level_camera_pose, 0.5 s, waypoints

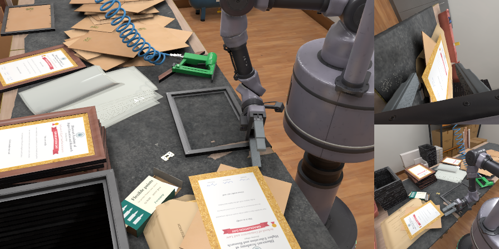R 212 745 814, -2 21 -98, 0 -98 -21, 72. Camera 802, 1 62 79, 100 -2 0
R553686453498521402500402479072

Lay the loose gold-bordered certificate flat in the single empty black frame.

R553687448498521402500402479072
